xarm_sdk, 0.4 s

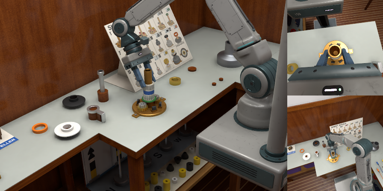R 447 140 112, -52 4 -85, 4 100 2, 43. Base. Camera -461 1132 806, 60 -64 -49, -74 -67 -4
arm.set_servo_cartesian([446.9, 140.0, 112.1, 178.9, -31.7, 178.0])
arm.set_gripper_position(330)
base.move(0.0, 0.0, 0.0)

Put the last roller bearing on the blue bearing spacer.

arm.set_servo_cartesian([446.5, 138.2, 110.0, 178.9, -31.7, 178.0])
arm.set_gripper_position(446)
base.move(0.0, 0.0, -0.1)
